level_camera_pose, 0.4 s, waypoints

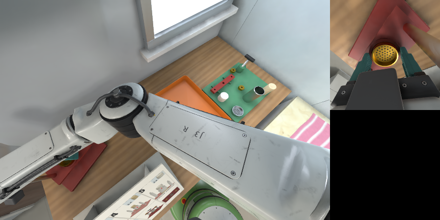R -399 478 -22, 0 100 0, 96 0 28, 68. Base. Head -17 69. Camera 570, 0 93 36, 100 0 0
R400620244500600500596500528068 B500500500 E500500

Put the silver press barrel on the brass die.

R405602246500600500596500528068 B501500500
